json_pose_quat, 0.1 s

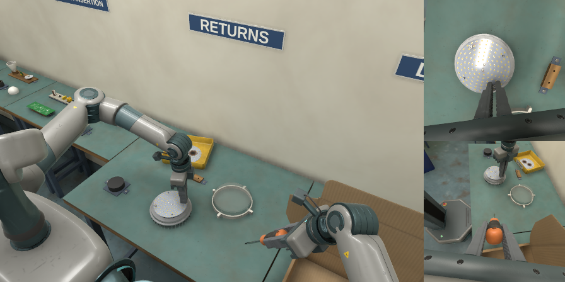R 421 -349 272, 15 55 -82, 97 -26 0, 32. L 543 46 57, 0 0 -100, 91 42 0, 8. Base. Camera -49 -470 968, 65 42 -63, 54 -84 -1
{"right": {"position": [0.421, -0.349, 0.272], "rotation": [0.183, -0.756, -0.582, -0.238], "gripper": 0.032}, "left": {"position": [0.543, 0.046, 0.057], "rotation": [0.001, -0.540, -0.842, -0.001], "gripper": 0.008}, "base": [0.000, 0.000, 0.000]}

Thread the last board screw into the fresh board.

{"right": {"rotation": [0.183, -0.755, -0.582, -0.239], "gripper": 0.000}, "left": {"position": [0.543, 0.045, 0.057], "rotation": [0.001, -0.542, -0.840, 0.001], "gripper": 0.000}}
